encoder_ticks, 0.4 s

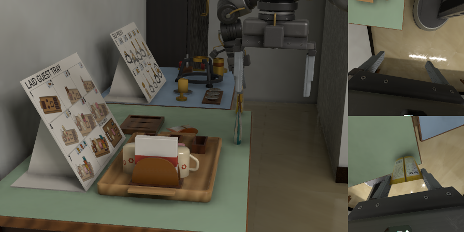R joints 103 66 -135 65 -74 20 -83, 394 -672 99, -21 3 -98, -16 -99 0, 77. L joints 142 50 -122 140 -72 28 -103, 361 320 323, 0 0 -100, -99 15 0, 110. Torso joints 746. Base. Camera 439 1334 546, 9 -96 -27, -99 -10 2
3222,2796,513,2790,1204,2273,1104,77,3663,2613,656,3641,1228,2364,872,110,746,0,0,2048

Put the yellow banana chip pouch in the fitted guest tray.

3290,2801,569,2950,1126,2224,1234,71,3662,2611,656,3639,1228,2364,872,110,746,0,0,2048
